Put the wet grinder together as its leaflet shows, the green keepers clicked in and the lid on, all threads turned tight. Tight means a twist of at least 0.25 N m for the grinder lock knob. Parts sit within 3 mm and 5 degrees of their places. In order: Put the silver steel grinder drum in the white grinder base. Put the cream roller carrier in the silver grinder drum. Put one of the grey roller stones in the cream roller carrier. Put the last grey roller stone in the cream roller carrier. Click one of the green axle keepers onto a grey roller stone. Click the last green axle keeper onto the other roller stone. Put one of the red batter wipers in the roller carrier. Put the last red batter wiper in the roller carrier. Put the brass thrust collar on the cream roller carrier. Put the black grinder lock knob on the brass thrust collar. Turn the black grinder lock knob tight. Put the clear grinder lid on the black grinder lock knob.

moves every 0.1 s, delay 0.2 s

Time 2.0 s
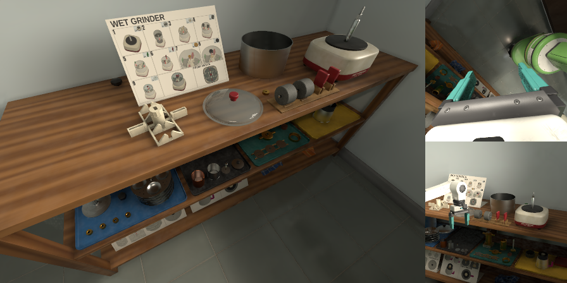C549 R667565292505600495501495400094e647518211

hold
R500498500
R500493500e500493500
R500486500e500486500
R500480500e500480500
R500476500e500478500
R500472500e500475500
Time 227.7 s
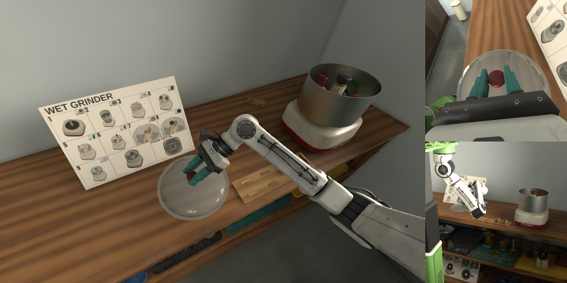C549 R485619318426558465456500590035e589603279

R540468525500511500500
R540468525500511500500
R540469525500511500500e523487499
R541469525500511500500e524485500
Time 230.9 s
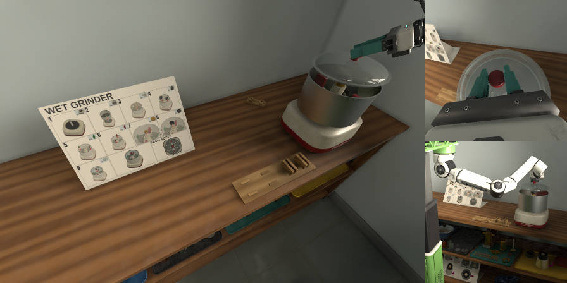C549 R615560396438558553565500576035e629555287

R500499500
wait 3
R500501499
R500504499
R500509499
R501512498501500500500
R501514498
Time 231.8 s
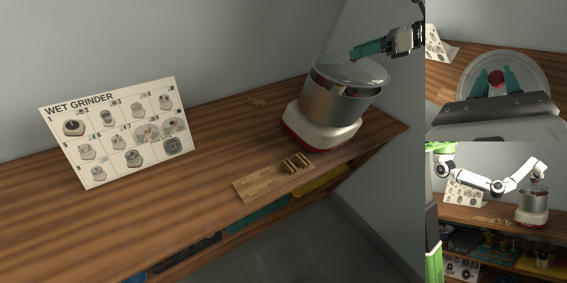C549 R615562396438558553565500576035e629557287

R501514499
R500513499
R500510499
R501506500
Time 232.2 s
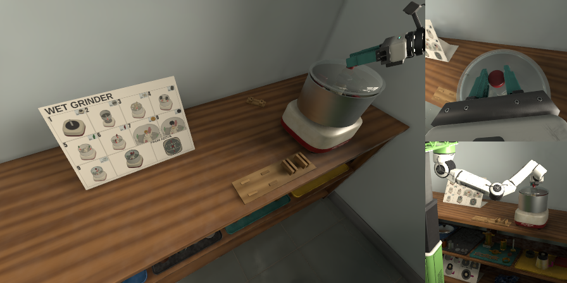C549 R615568396438557553565499576035e628561286

R501504500
hold
hold
R500501500500500500521
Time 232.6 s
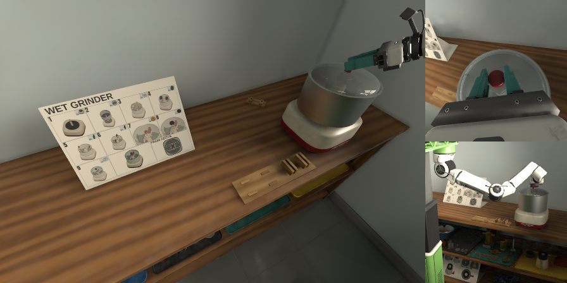C549 R615570396438557553565500576035e628561286

hold
hold
hold
hold
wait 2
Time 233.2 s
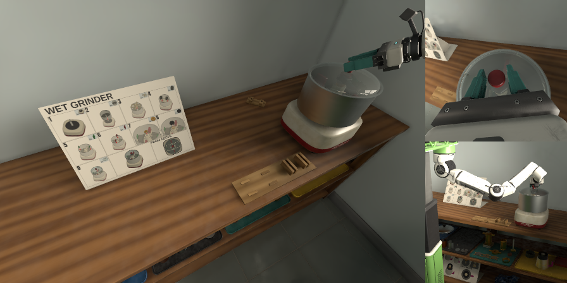C549 R615570396438557553565500576055e628562286

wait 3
R499496500
R500490499
R502480498
R504473496e508484499
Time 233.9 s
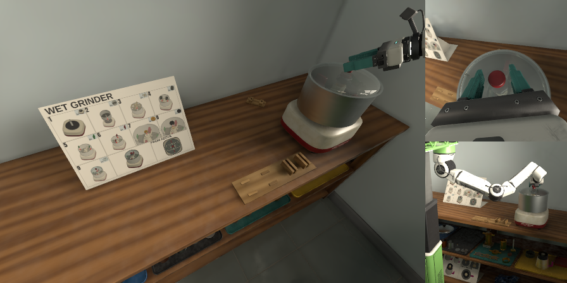C549 R615568396438557553565500576056e628561286

R507469493
R511468490
R513469488
R514473488
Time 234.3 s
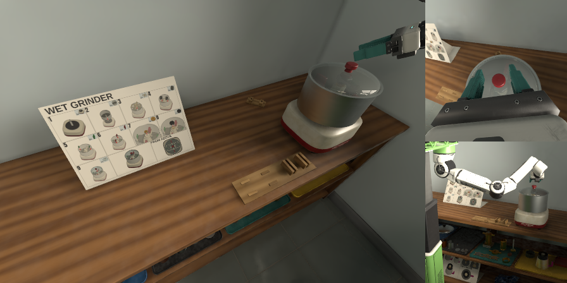C549 R618556393438557554565500576056e631554285

R513479489
R510484491
R507489494
R504493496
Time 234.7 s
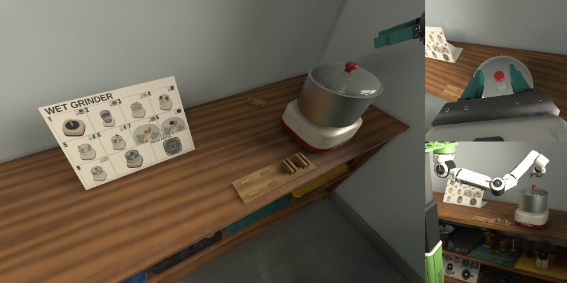C549 R623547389438557554565500576056e634549283

R502497498
hold
hold
hold
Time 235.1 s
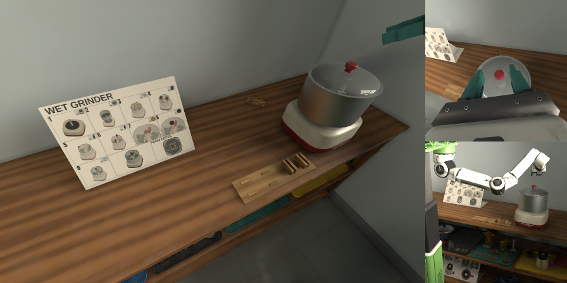C549 R624545388438557553565500576056e634548283

hold
hold
hold
hold
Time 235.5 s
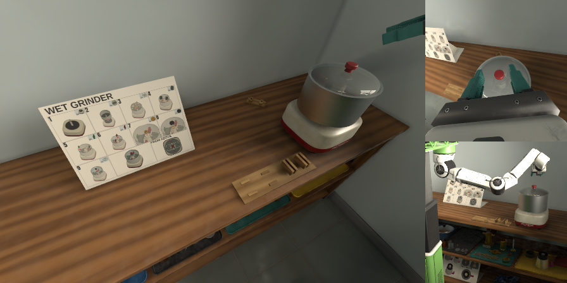C549 R624545388438557553565500576056e634548283

hold
hold
hold
hold
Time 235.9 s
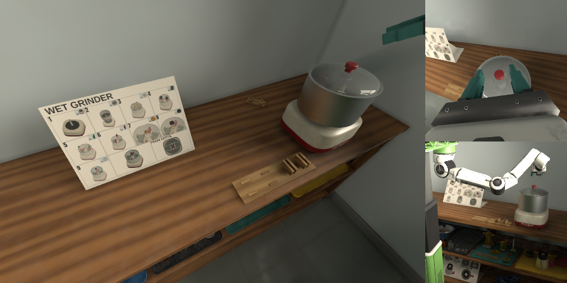C549 R624545388438557553565500576056e634548283

done
